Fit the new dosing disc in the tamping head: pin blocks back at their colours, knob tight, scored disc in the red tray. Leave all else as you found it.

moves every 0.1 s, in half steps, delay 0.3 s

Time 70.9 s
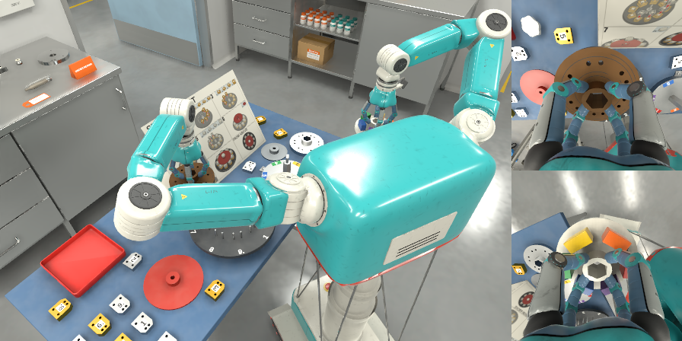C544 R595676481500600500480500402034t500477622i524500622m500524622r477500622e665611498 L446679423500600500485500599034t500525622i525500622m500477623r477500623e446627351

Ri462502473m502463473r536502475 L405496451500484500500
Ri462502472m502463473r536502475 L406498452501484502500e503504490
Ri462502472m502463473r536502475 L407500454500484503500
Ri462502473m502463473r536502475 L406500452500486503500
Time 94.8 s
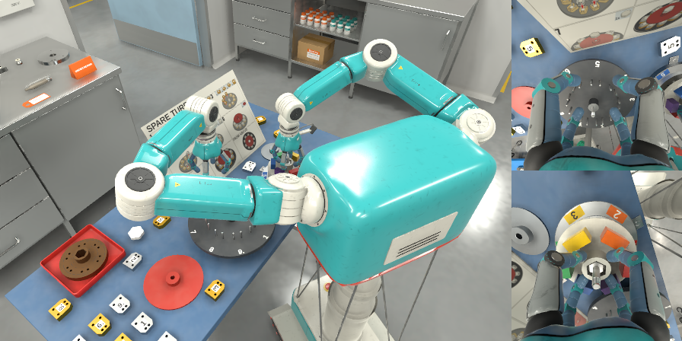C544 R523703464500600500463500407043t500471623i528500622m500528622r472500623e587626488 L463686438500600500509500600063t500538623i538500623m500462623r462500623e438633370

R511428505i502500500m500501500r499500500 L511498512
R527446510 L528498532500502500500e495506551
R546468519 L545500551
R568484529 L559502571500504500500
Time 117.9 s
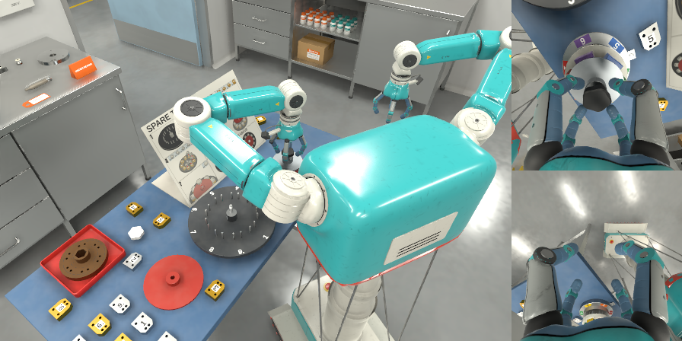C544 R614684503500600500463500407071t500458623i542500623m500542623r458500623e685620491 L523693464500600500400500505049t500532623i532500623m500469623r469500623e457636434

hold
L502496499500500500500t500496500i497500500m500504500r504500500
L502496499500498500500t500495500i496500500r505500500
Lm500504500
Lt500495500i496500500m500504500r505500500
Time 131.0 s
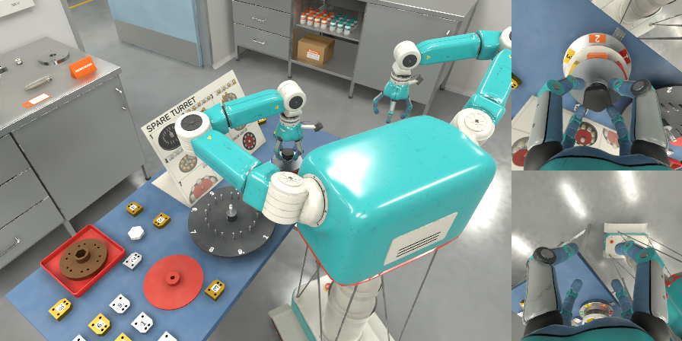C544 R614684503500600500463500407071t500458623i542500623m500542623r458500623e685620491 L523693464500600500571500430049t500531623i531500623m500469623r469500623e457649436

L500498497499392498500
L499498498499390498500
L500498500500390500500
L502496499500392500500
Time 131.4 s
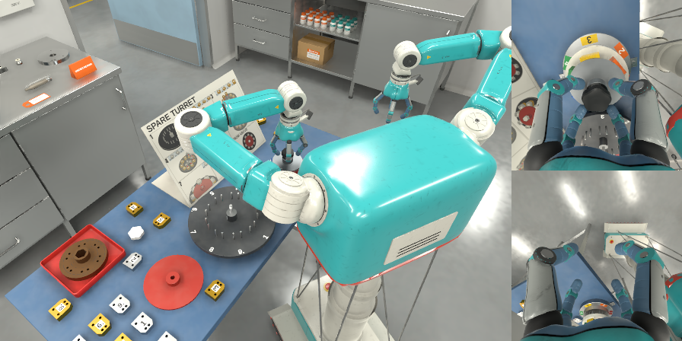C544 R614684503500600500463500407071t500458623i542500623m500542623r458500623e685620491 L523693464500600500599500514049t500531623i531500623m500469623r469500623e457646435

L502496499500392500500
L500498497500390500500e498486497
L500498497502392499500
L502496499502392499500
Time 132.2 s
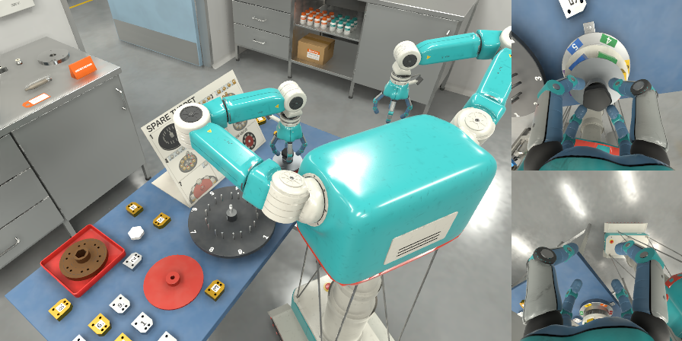C544 R614684503500600500463500407071t500458623i542500623m500542623r458500623e685620491 L523693464500600500479500598049t500531623i531500623m500469623r469500623e457641434

L502496499499390498500
L500498500499390498500
L499498498500400500500
L500498497500436500500
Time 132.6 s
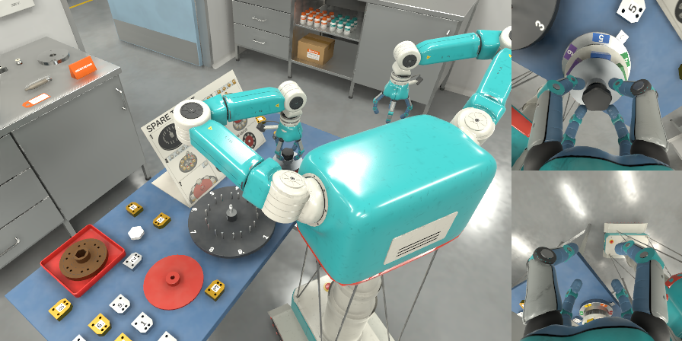C544 R615684503500600500463500407071t500458623i542500623m500542623r458500623e685620491 L523693464500600500414500552049t500531623i531500623m500469623r469500623e457638434

hold
hold
L500496500500500500500
Lt500496500i497500501m500504500r505500500
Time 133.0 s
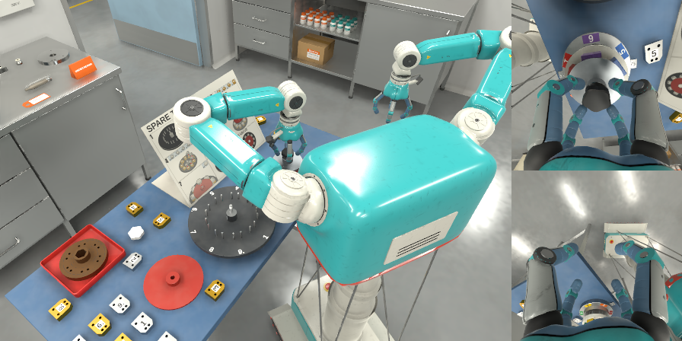C544 R614684503500600500463500407071t500458623i542500623m500542623r458500623e685620491 L523693464500600500400500497049t500531623i531500623m500469623r469500623e457636434

L502496499500498500500t500495500i496500501m500505500
Lt500495500m500505500r506500500
L500498497500498500500t500495500i494500500m500505500r506500500
Lt500495500i494500500m500505500r506500500
Lt500497500i494500500m500505500r501500500
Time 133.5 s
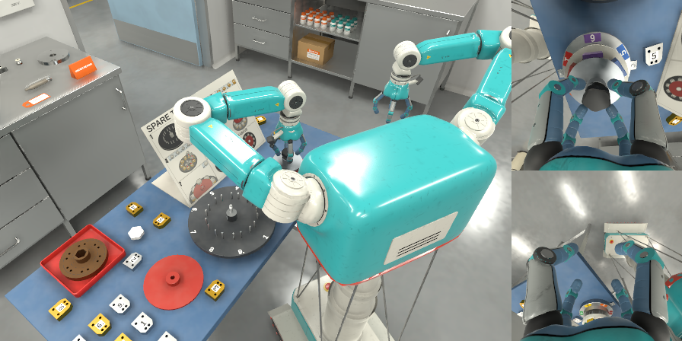C544 R614684503500600500463500407071t500458623i542500623m500542623r458500623e685620491 L523693464500600500400500495044t500528623i529500623m500471623r472500623e457636434

L502498499500508500500i498500499m500502499r503500499
L502498499501546502500t500488494i482500491m500517492r519500491
L502498499501586502500t500477488i469500481m500531482r533500481
L502498499500604500500i470500482m500530483
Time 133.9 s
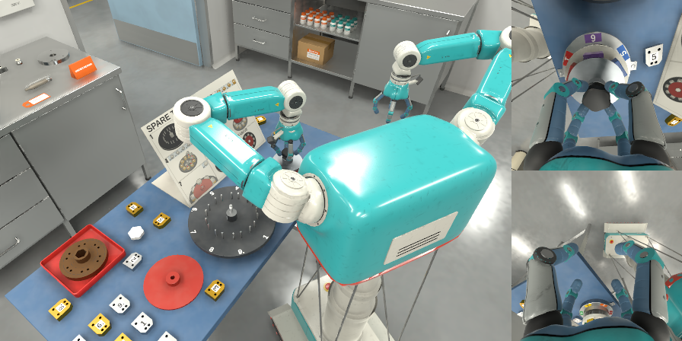C544 R614684503500600500463500407071t500458623i542500623m500542623r458500623e685620491 L523693464500600500400500495036t500525624i525500624m500475624r475500624e457636434

L502496499500608500500t500479489i471500483m500528484
L502496499500610500500r530500483
L502496499500610500500e501506502
L502496499501608502500t500478488i469500482m500530482r531500481
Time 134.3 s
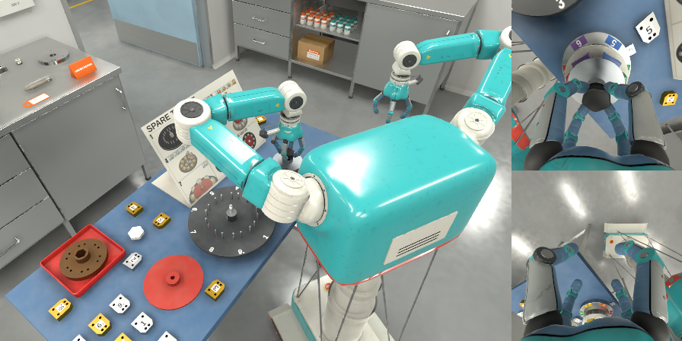C544 R614684503500600500463500407071t500458623i542500623m500542623r458500623e685620491 L523693464500600500416500554033t500523623i523500623m500477622r477500623e457639434

L502496499503608500500t500475486i466500478m500533479r535500478
L502496499500610500500t500480489i471500483m500528484r530500483
L502496499500610500500t500477487i468500480m500531481r533500480
L502496499501610502500t500480489i471500483m500528484r530500483
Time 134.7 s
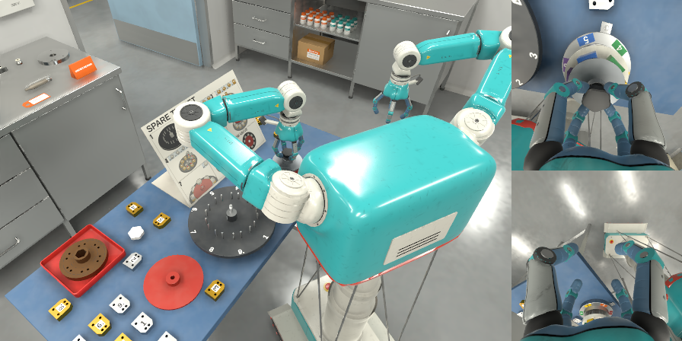C544 R614684503500600500463500407071t500458623i542500623m500542623r458500623e685620491 L523693464500600500482500598033t500523623i523500623m500477622r477500623e457641434

L502496499501608502500t500478489i469500482m500530483r531500482
L502496499501610502500t500479490i471500484m500529484r530500483
L502496499500610500500t500480490m500528484
L502496499500608500500t500477487i468500480m500532480r533500479
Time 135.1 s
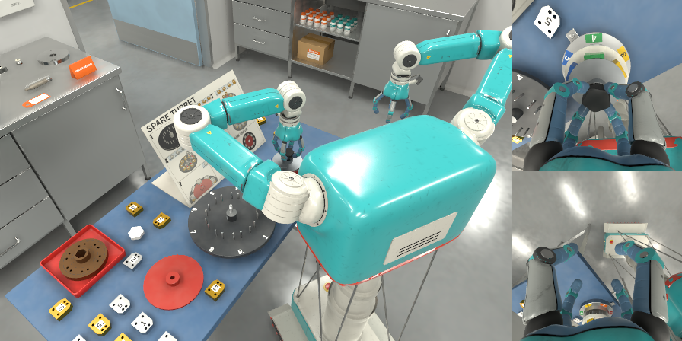C544 R614684503500600500463500407071t500458623i542500623m500542623r458500623e685620491 L523693464500600500559500580033t500523622i523500623m500477622r477500623e457644435

L502496499501608502500t500476486i466500478m500533479r534500478
L502496499503608500500
L502496499500610500500t500473484i463500475m500536475r537500474e500502500
L502496499500608500500t500472483i462500473m500538473r539500472
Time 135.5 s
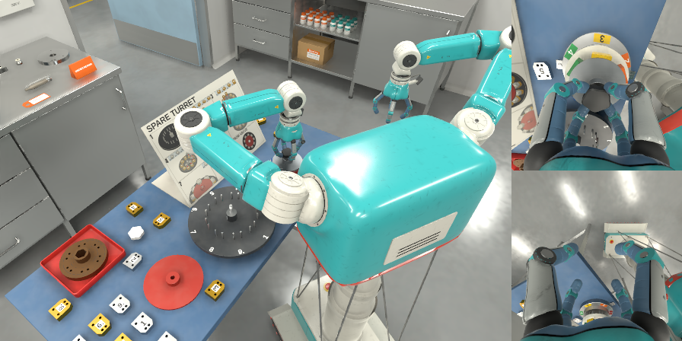C544 R614684503500600500463500407071t500458623i542500623m500542623r458500623e685620491 L523693464500600499598500521033t500523623i523500623m500477622r477500623e457646435

L502496499501610502500
L502496499501610502500t500475485i465500477m500535477r536500476
L502496499501608502500t500476486i466500478m500533478r535500477
L502496499500610500500t500480490i472500484m500528484r530500483
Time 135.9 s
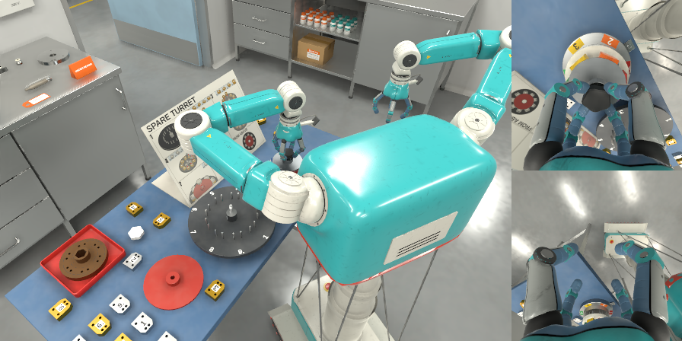C544 R614684503500600500463500407071t500458623i542500623m500542623r458500623e685620491 L523694464500600500577500436032t500523622i523500623m500477622r477500623e457648436

L502496499500610500500t500477488i468500481m500532481r533500480
L502496499500608500500t500475485i465500477m500535477r536500476
L502496499501608502500t500472483i462500473m500537473r539500472
L502496499501608502500
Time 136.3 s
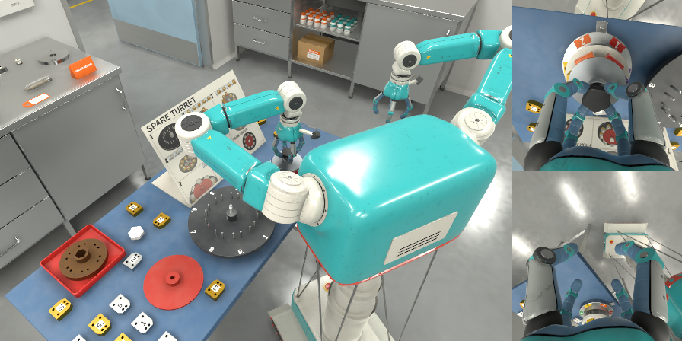C544 R614684503500600500463500407071t500458623i542500623m500542623r458500623e685620491 L523694464500600500505500400032t500523622i523500623m500477622r477500623e457651436

L502496499500602500500
L502496499500564500500
L502496499500522500500t500477488i468500481m500531481r533500480
Lt500480490i472500484m500528485r529500484
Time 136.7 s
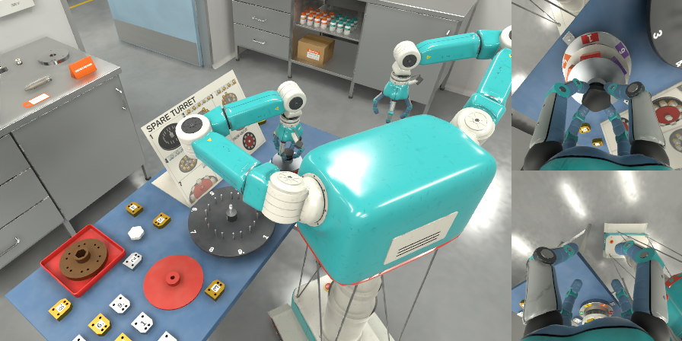C544 R614684503500600500463500407071t500458623i542500623m500542623r458500623e685620491 L523694464500600500432500427032t500523622i523500622m500477622r477500623e457653436

Lr529500483
Lt500484493i478500489m500522489r523500489
L502496499502502499500t500494498i492500497m500508497r509500497
L502496499502504499500t500501500i501500500m500499500r499500500
Lt500502500i502500500m500498500r498500500
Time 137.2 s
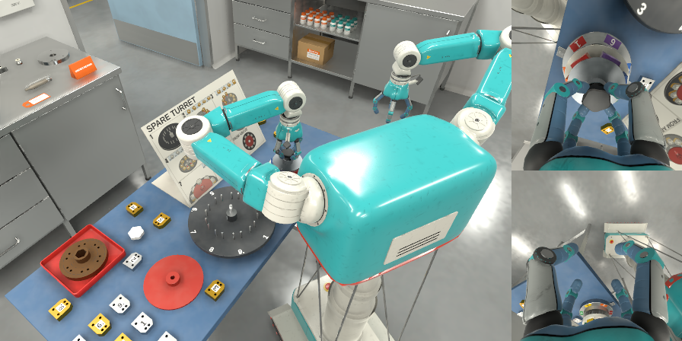C544 R614684503500600500463500407071t500458623i542500623m500542623r458500623e685620491 L523694464500600499419499441033t500523623i523500623m500477622r477500623e458653436

L502496499500494500500t500503500i503500500m500497500r497500500
L500496497500456500500t500503500i503500500m500497500r497500500
L500498497500414500500t500505500i505500500m500495500r494500500
L499498498500394500500r495500500
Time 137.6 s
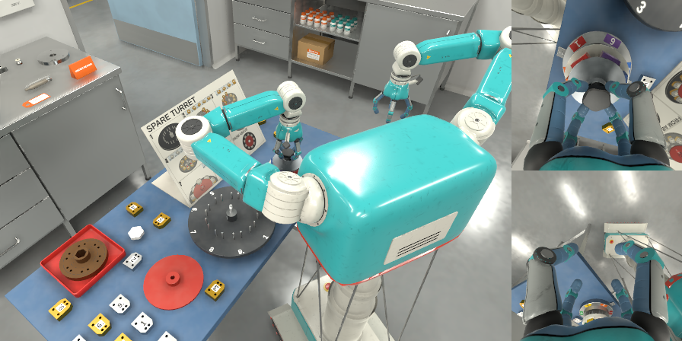C544 R614684503500600500463500407071t500458623i542500623m500542623r458500623e685620491 L523693464500600500419500441038t500526623i526500623m500475623r474500623e457653436

L500498500499392498500m500496500r497500500
L500498500499392498500i502500500
L500498497499392498500e498484497
L500498497500390500500
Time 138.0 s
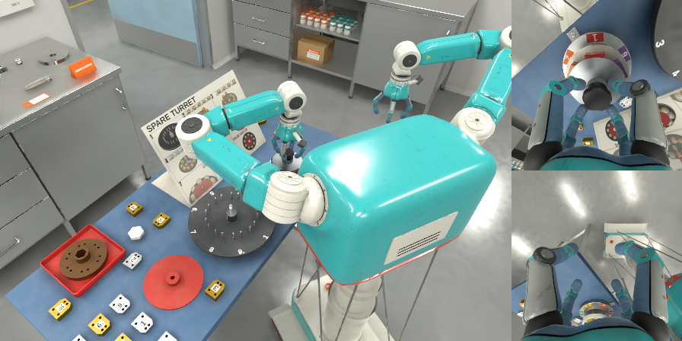C544 R614684503500600500463500407071t500458623i542500623m500542623r458500623e685620491 L523693464500600500478500402048t500531623i530500623m500470623r469500623e457651436

L500496497500392500500
L502498499499392498500
L500498500500390497500
L499498498500390500500
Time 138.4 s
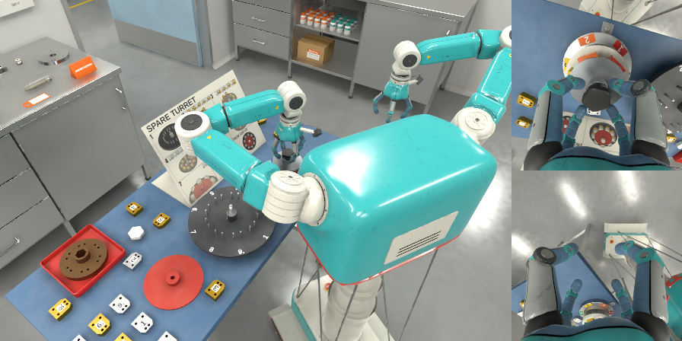C544 R614684503500600500463500407071t500458623i542500623m500542623r458500623e685620491 L523693464500600500556500417049t500531623i531500623m500469623r469500623e457649436

L500496497500392500500
L502496499500392500500
L502498499500392500500
L500498497500392500500e499484496
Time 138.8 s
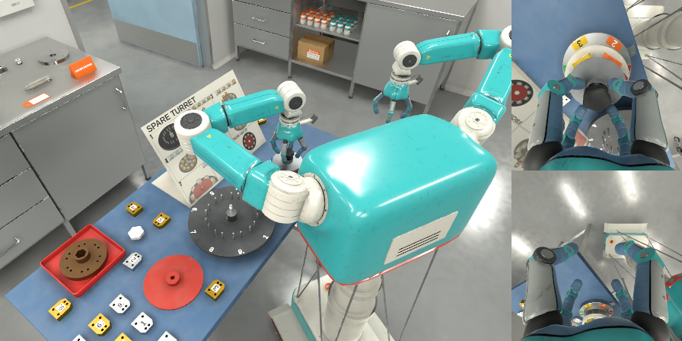C544 R614684503500600500463500407071t500458623i542500623m500542623r458500623e685620491 L523693464500600500599500485049t500531623i531500623m500469623r469500623e457647435

L500498497502392499500
L499496498500390497500
L500496500499390498500
L502498499500392500500
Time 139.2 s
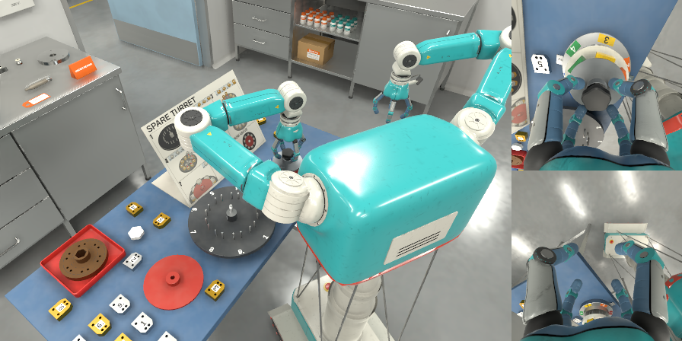C544 R615684503500600500463500407071t500458623i542500623m500542623r458500623e685620491 L523694464500600500580500561049t500531623i531500623m500469623r469500623e457644435

L502498499500390500500
L502498499500392500500
L502498499499392498500
L502498499499392498500
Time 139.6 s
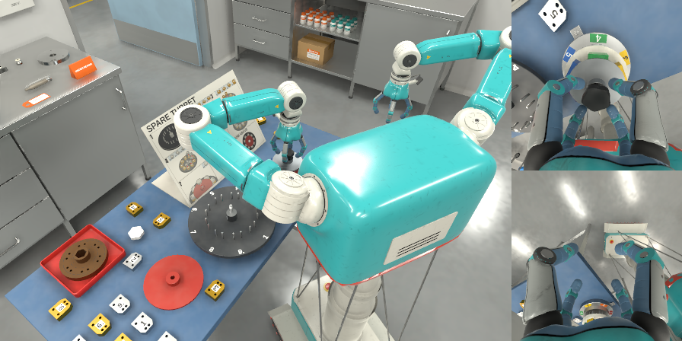C544 R614684503500600500463500407071t500458623i542500623m500542623r458500623e685620491 L523693464500600500520500598049t500531623i531500623m500469623r469500623e457643435

L499498498500392500500e499480496
L499496498500392500500
L500496497500392500500
L502498499500390500500
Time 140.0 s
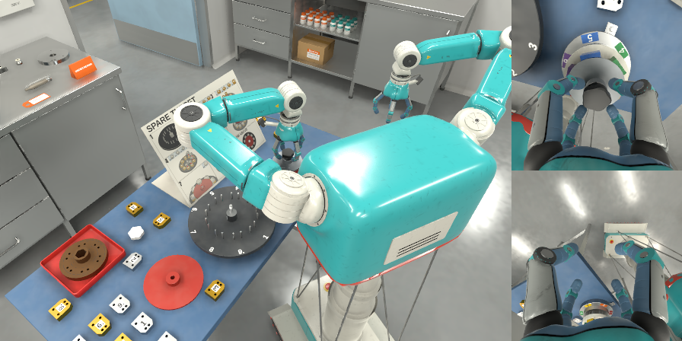C544 R614684503500600500463500407071t500458623i542500623m500542623r458500623e685620491 L523694464500600499442500582049t500531623i531500623m500469623r469500623e457641435

L502498499502398499500
L502498499502436499500
L499496498500478500500
hold
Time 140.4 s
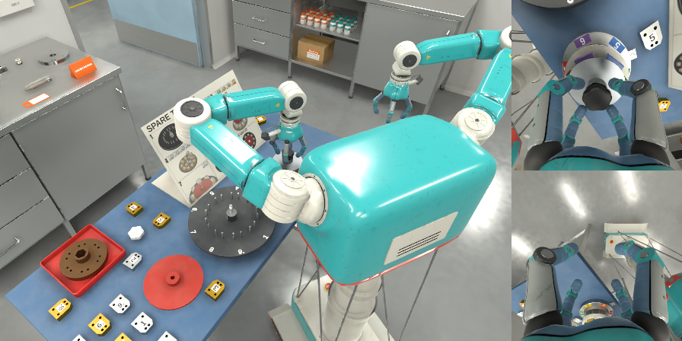C544 R614684503500600500463500407071t500458623i542500623m500542623r458500623e685620491 L523694464500600500401500515049t500531623i531500623m500469623r469500623e457637434

hold
L502498499500498500500t500496500i496500500m500504500r505500500
L502498499500496500500t500495500i495500500r506500500
Lt500495500i495500500m500504500
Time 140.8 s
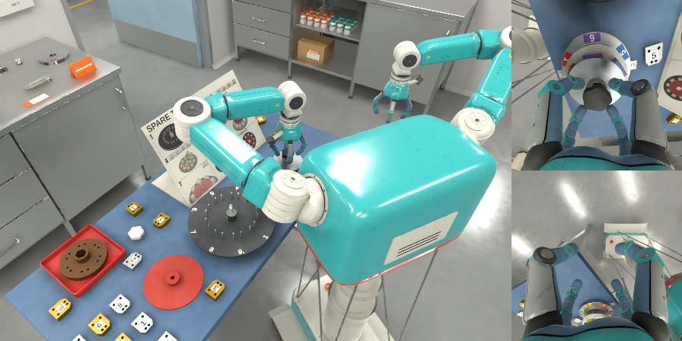C544 R614684503500600500463500407071t500458623i542500623m500542623r458500623e685620491 L523693464500600500400500496049t500531623i531500623m500469623r469500623e457637434

Lt500495500i495500500m500505500r506500500
Lt500495500i495500500r506500500
L500498497500508500500t500499500i495500500m500504500r503500500
L500498497500544500500i500500499m500505500r501500499
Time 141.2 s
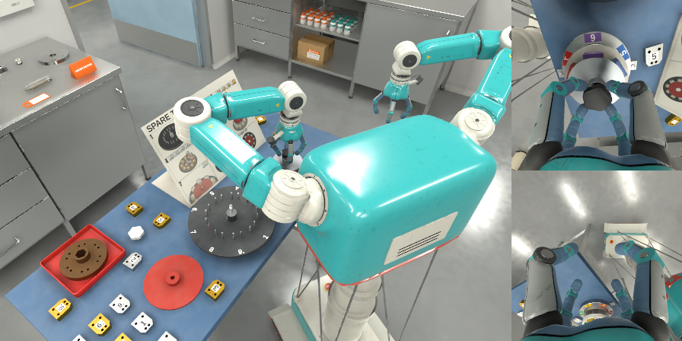C544 R614684503500600500463500407071t500458623i542500623m500542623r458500623e685620491 L523693464500600500400500494040t500526623i526500623m500473623r474500624e457637434

L502498499500584500500t500493497i491500496m500508497r511500495
L502498499500602500500t500481491i475500487m500523488r528500485
L500498497501606502500t500471484i463500476m500535477r539500474
L500496497501608502500t500470482i461500473m500537474r540500471
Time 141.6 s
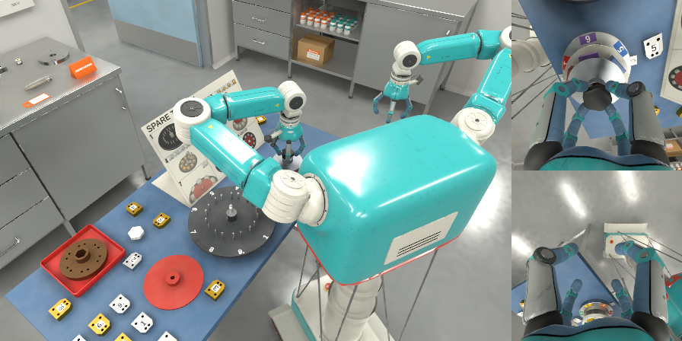C544 R614684503500600500463500407071t500458623i542500623m500542623r458500623e685620491 L523693464500600500404500527036t500525623i525500623m500476623r475500624e457638434

L502496499500606500500
L502496499500606500500
L500496497501608502500
L502496499501608502500
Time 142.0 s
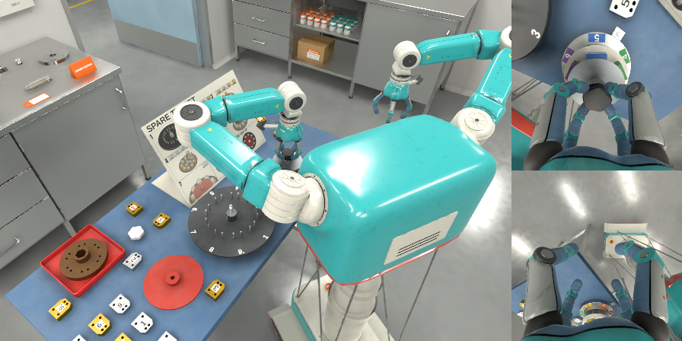C544 R614684503500600500463500407071t500458623i542500623m500542623r458500623e685620491 L523694464500600500443500582032t500523623i523500622m500477622r477500623e457640434

L502496499501606502500
L502496499500608500500e501506502
L502496499500606500500
L502496499501608502500
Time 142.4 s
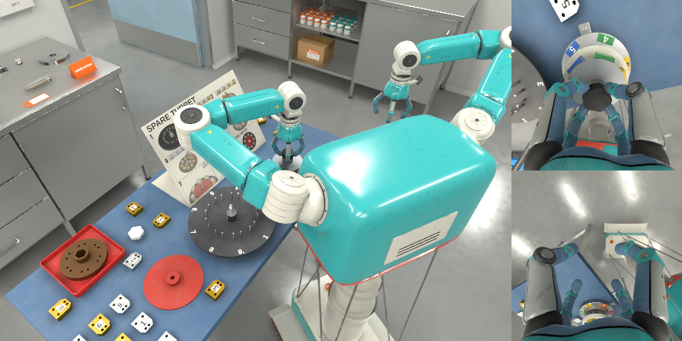C544 R614684503500600500463500407071t500458623i542500623m500542623r458500623e685620491 L523694464500600500530500595032t500523623i523500622m500477622r477500623e457644435

L502496499501608502500
L502496499500608500500
L502496499500606500500
L502496499501606502500
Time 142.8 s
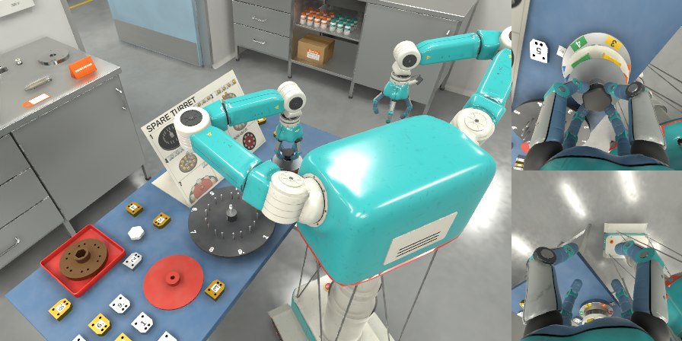C544 R614684503500600500463500407071t500458623i542500623m500542623r458500623e685620491 L523694464500600500585500553032t500523623i523500622m500477622r477500623e457645435

L502496499501606502500
L502496499500606500500
L502496499500606500500e500502500
L502496499503608500500
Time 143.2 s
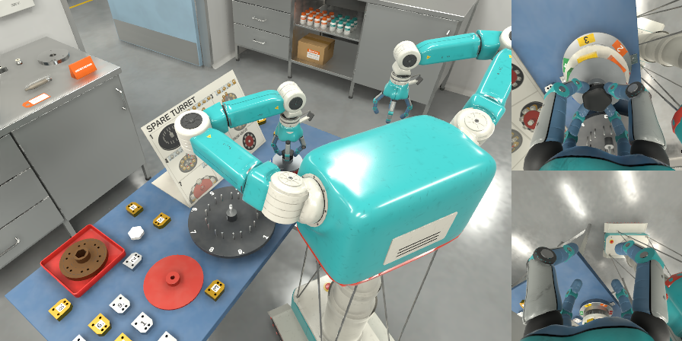C544 R614684503500600500463500407071t500458623i542500623m500542623r458500623e685620491 L523694464500600500597500477032t500523623i523500622m500477622r477500623e457648435

L502496499503610500500
L502496499500608500500
L502496499500608500500
L502496499501610502500
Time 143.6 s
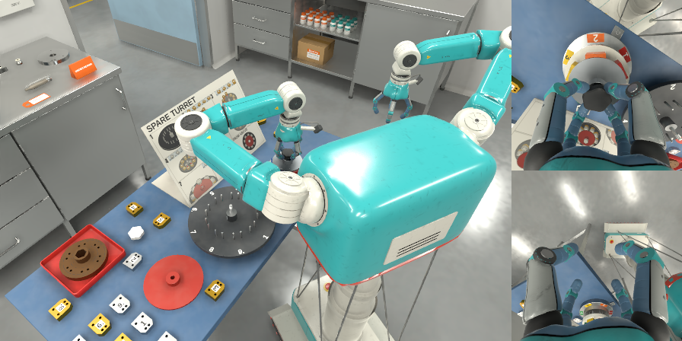C544 R614684503500600500463500407071t500458623i542500623m500542623r458500623e685620491 L522694464500600500551500414032t500523623i523500622m500477622r477500623e457649436

L502496499501608502500
L503496498500594500500
L502496499500580500500
L502496499501576502500
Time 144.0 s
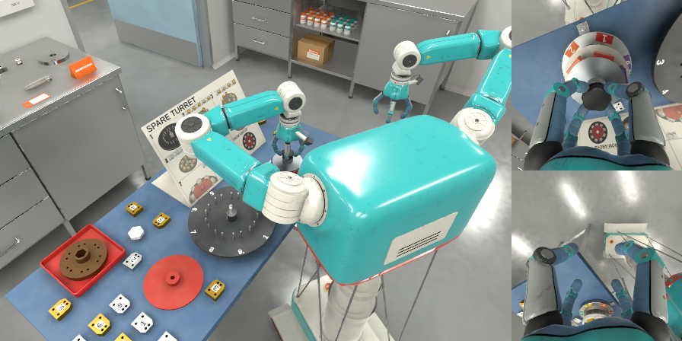C544 R614684503500600500463500407071t500458623i542500623m500542623r458500623e685620491 L522694464500600500467500406032t500523622i523500622m500477622r478500623e457651436

L502496499501570502500
L502496499500548500500i462501473m500537473r539501472
L502496499500524500500
hold
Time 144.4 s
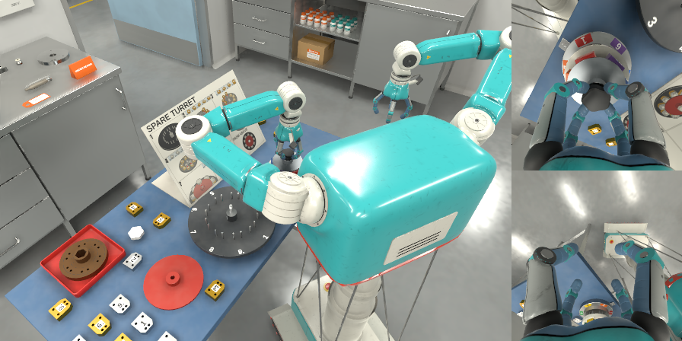C544 R614684503500600500463500407071t500458623i542500623m500542623r458500623e685620491 L522694464500600500425500433032t500523622i523500622m500477622r477500623e457653436

hold
Lt500485493i478500489m500522489r523500489
L502494499t500499500i499500500m500501500r501500500
Lt500501500i501500500m500499500r499500500
Lt500502500i502500500m500498500r498500500
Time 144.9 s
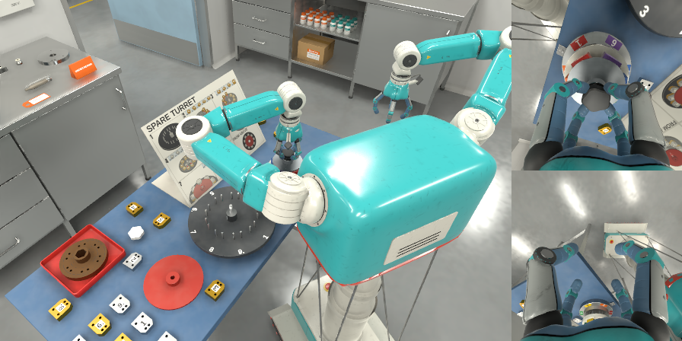C544 R614684503500600500463500407071t500458623i542500623m500542623r458500623e685620491 L522694464500600500422499438032t500523622i523500622m500477622r477500623e457653436

L502492499t500503499i503500499m500497499r498500499
L500484497t500507500i508500500m500493500r492500500
L499462498t500518499i516500500m500484500r482500499
L495442496500496500500t500519501i519500501m500481501r480500500
